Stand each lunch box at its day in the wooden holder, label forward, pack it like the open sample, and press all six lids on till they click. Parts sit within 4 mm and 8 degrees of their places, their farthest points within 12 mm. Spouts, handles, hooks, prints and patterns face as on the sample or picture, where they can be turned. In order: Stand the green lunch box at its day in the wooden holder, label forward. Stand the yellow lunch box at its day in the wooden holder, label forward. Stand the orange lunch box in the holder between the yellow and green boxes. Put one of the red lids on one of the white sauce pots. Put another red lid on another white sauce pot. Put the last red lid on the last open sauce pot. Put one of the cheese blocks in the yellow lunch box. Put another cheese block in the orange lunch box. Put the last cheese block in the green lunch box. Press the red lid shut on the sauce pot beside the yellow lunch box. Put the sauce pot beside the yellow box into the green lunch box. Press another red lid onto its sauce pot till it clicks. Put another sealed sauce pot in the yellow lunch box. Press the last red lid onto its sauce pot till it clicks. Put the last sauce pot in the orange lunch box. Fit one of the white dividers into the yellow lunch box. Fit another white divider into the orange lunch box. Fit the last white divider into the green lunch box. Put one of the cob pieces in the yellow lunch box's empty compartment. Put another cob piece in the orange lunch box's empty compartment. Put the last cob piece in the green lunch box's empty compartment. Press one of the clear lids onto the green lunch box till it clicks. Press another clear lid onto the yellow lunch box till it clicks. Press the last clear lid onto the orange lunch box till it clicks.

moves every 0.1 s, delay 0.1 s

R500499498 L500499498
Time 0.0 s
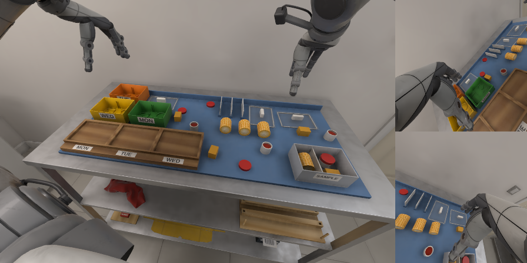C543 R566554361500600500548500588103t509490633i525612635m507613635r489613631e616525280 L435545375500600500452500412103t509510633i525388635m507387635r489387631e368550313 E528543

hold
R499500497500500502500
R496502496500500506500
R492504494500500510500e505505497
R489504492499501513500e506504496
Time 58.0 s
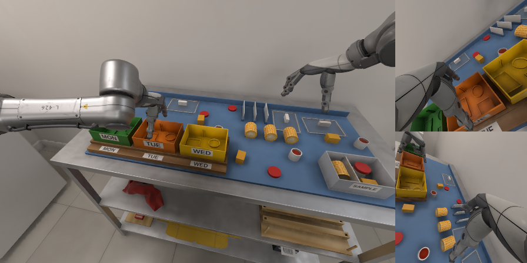C542 R580568362500600500443500582103t509490633i525612635m506613635r489613631e646540273 L466593363499600500479500402073t509510633i517389635m506452582r489457575e376549310 E500542

L507495508500504500500t502491501i500508501
L516497519500509500500t502491500i500510500
L524500529500514499500t502491500i500510500
L530502535501517499500t502491498i500509497
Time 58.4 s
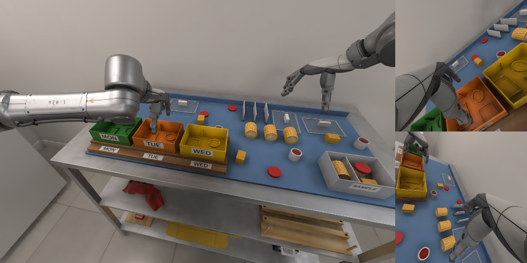C542 R581568362500600500443500582103t509490633i525612635m506613635r489613631e646540274 L470592368499600500472499404058t510501634i517399636m506453581r489457572e379549313 E500542

L533502539501518500500t502490494i499509493
L533502540501519500500t502490491i499509490
L533502539501519499500t501495495i500504495
L534502539501519499500t501495495i500503496
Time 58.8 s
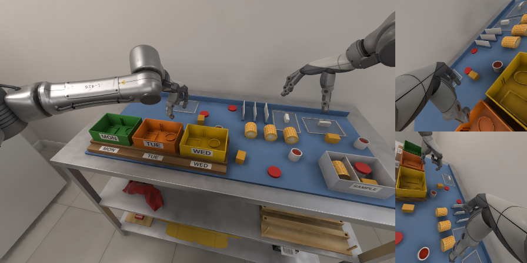C542 R580569362500600500443500582103t509490633i525612635m506613635r489613631e646540273 L484593384499600499448499415038t513487628i516413629m506453581r489457572e392551321 E500542

L533503539501519499500t500495500i501505500m500500499r500500499e546498521
L530505536501519499500t500501500i500501499r499500500
L526508532502518499500t500500499r499500500
L521517526502514499500t500493500i501507498m500500499r500500499
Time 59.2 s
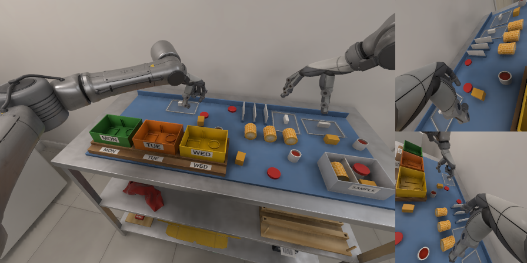C542 R580570362500600500443500582103t509490633i525612635m506613635r489613631e646541273 L498596401499600499426499433031t514483626i517417626m506453580r489457571e410551329 E500542

L517524521501510499500t500500499i500500499m500500501r501500500
L511529514501505500500t500497499i500502499m500501500
L506530508t500503498i500496500m500500501r500500501
L502524502i500498500
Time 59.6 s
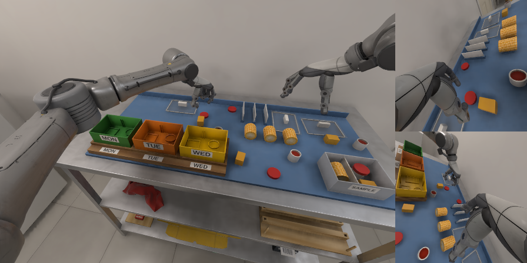C542 R580570362500600500443500582103t509490633i525612635m506613635r489613631e646541273 L506606410500600499416499446029t514481624i517419624m506453580r490457571e425556333 E500542

L500516500
L499508499
hold
L499499498
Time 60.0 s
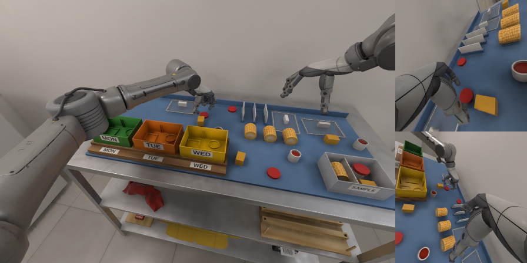C542 R580570362500600500443500582103t509490633i525612635m506613635r489613631e646541273 L507614412500600500416500446031t514483623i517417624m506453580r489457572e428561332 E500542

hold
hold
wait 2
L499503499
L500508499500500499500
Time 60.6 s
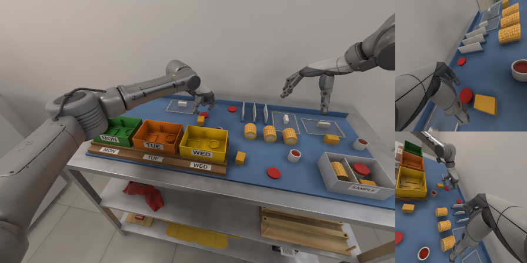C542 R580570362500600500443500582103t509490633i525612635m506613635r489613631e646541273 L507614411500600500416500445031t514483623i517417624m506453580r489457572e427561332 E500542

L500510499
L499508499
L499506499
L499504498
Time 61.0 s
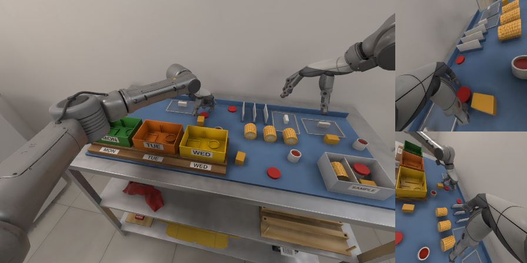C542 R580570362500600500443500582103t509490633i525612635m506613635r489613631e646541273 L507618412500600500416500445031t514483623i517417624m506453580r489457572e428564332 E500542

hold
L499500498i500499500
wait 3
Lt501496499i500504499
Lt501493499i500507499
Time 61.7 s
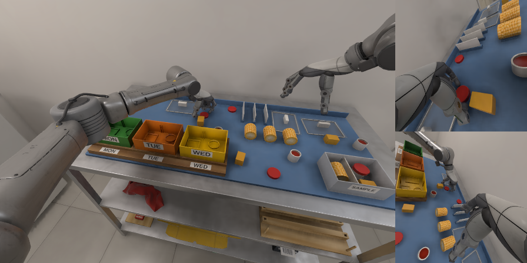C542 R580570362500600500443500582103t509490633i525612635m506613635r489613631e646541273 L507619412500600500416501445031t514482623i516416624m506453580r489457572e428565332 E500542

Lt502490500i501510500
Lt500501500i500501500
Lt499500499i500503499m500500498r500500498
Lt500499498m500500496r500500497
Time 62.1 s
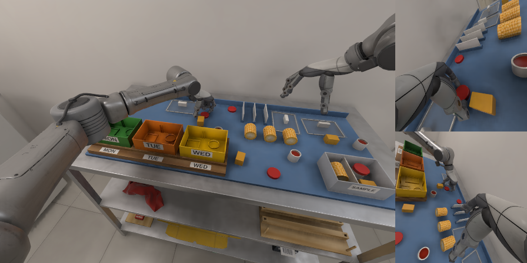C542 R580570362500600500443500582103t509490633i525612635m506613635r489613631e646541273 L507619412501600500416501445023t515477623i517422624m506453580r489457572e428565332 E500542

L499499499t500495499i501505499r500500497
Lt500495500m500500497r500500497
Lt500496500m500500497r500500497
Lt500498500i500502500m500500497r500500497
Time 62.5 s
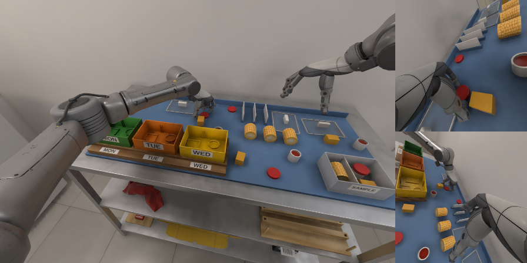C542 R580570362500600500443500582103t509490633i525612635m506613635r489613631e646541273 L507620412500600500416500445022t515477622i517423623m506453576r489456568e428565332 E500542

Lt500498500m500500497r500499498
L499494498
L499487498
L500477495500501500500i500504499m500500501e499486502
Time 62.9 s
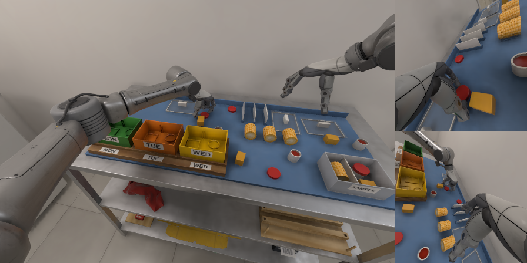C542 R580570362500600500443500582103t509490633i525612635m506613635r489613631e646541273 L507619411500600500416500445023t515477622i517423623m506453573r489456565e428564332 E500542

L502467489
L507468477501504498500
L513481461501509496500
L516493452501512496500
